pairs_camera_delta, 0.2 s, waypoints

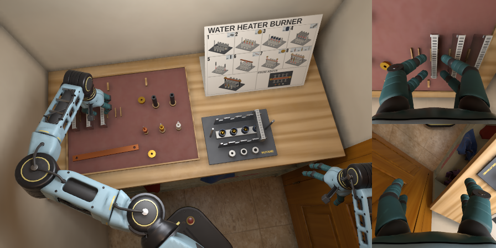R 461 200 925, 0 30 95, -68 -69 22, 112, tips 19 -66 131, 19 66 131, -19 66 131, -19 -66 131. L -329 -61 1058, 0 30 95, -99 13 -4, 26, tips 18 21 131, 19 -21 131, -19 -21 131, -19 21 131. Base. Camera 1077, 0 -30 -95

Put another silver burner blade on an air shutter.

R: position x=+1 y=+1 z=+0 rotation rx=+0.1 ry=+0.0 rz=+0.0 | L: position x=-1 y=+8 z=+33 grip=+1 thumb thumb_x=+0 thumb_y=+0 thumb_z=+0 index index_x=+0 index_y=+0 index_z=+0 middle middle_x=+0 middle_y=+0 middle_z=+0 ring ring_x=+0 ring_y=+1 ring_z=+0 | base forward=+0 left=+0 turn_left=+0.0
